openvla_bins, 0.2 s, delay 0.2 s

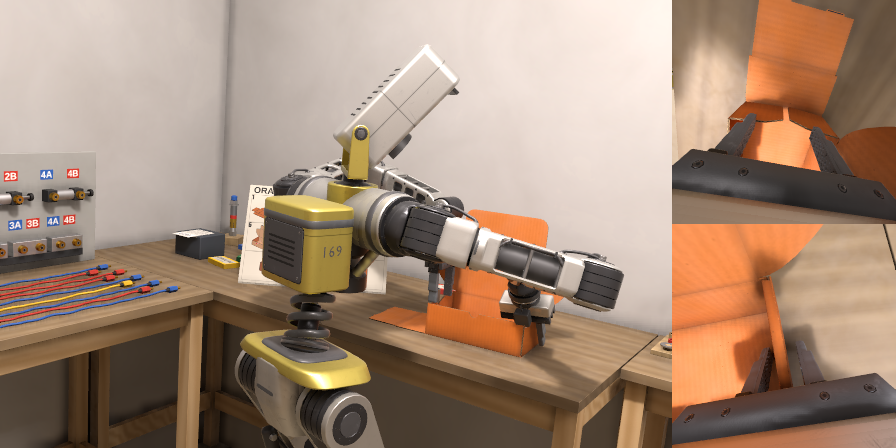R 451 262 1673, 26 81 53, 85 7 -52, 34. L 256 171 1777, -6 98 17, 55 -11 83, 75. Base. Camera 538, 7 -98 -17

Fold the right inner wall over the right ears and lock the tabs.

118 92 126 106 124 152 115 128 128 128 128 128 128 176 128 128 128
